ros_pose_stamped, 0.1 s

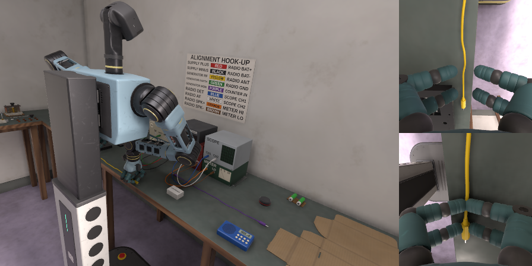R 171 59 770, 0 0 -100, 100 -1 0, 0, tips 19 -5 107, 19 7 107, -19 11 106, -19 -11 107. L 171 428 831, 0 1 -100, -100 0 0, 19, tips 19 18 109, 19 -17 109, -19 -18 109, -19 17 109. Base. Camera -402 -761 1403, 76 57 -32, 62 -78 10
right_pose: {position: {x: 0.1712, y: 0.0595, z: 0.7700}, orientation: {x: -0.711, y: -0.703, z: 0.002, w: 0.002}}
right_gripper: {position: 0.0000}
right_thumb: {thumb_x: 0.0186, thumb_y: -0.0050, thumb_z: 0.1069}
right_index: {index_x: 0.0186, index_y: 0.0066, index_z: 0.1069}
right_middle: {middle_x: -0.0186, middle_y: 0.0109, middle_z: 0.1065}
right_ring: {ring_x: -0.0186, ring_y: -0.0108, ring_z: 0.1066}
left_pose: {position: {x: 0.1714, y: 0.4282, z: 0.8315}, orientation: {x: -0.706, y: 0.708, z: 0.001, w: 0.003}}
left_gripper: {position: 0.0190}
left_thumb: {thumb_x: 0.0186, thumb_y: 0.0177, thumb_z: 0.1091}
left_index: {index_x: 0.0186, index_y: -0.0174, index_z: 0.1089}
left_middle: {middle_x: -0.0186, middle_y: -0.0176, middle_z: 0.1089}
left_ring: {ring_x: -0.0186, ring_y: 0.0174, ring_z: 0.1088}
base: {forward: 0.0000, left: 0.0000, turn_left: 0.000}

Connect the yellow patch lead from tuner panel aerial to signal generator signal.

right_pose: {position: {x: 0.1720, y: 0.0583, z: 0.7847}, orientation: {x: -0.711, y: -0.703, z: 0.003, w: 0.001}}
right_thumb: {thumb_x: 0.0186, thumb_y: 0.0021, thumb_z: 0.1016}
right_index: {index_x: 0.0186, index_y: -0.0047, index_z: 0.0985}
right_middle: {middle_x: -0.0186, middle_y: -0.0002, middle_z: 0.0989}
right_ring: {ring_x: -0.0186, ring_y: 0.0008, ring_z: 0.0990}
left_pose: {position: {x: 0.1718, y: 0.4281, z: 0.8315}, orientation: {x: -0.706, y: 0.708, z: 0.001, w: 0.003}}
left_gripper: {position: 0.0189}
left_thumb: {thumb_x: 0.0186, thumb_y: 0.0180, thumb_z: 0.1089}
left_index: {index_x: 0.0186, index_y: -0.0174, index_z: 0.1090}
left_middle: {middle_x: -0.0186, middle_y: -0.0185, middle_z: 0.1086}
left_ring: {ring_x: -0.0186, ring_y: 0.0178, ring_z: 0.1085}
base: {forward: -0.0001, left: 0.0000, turn_left: 0.000}
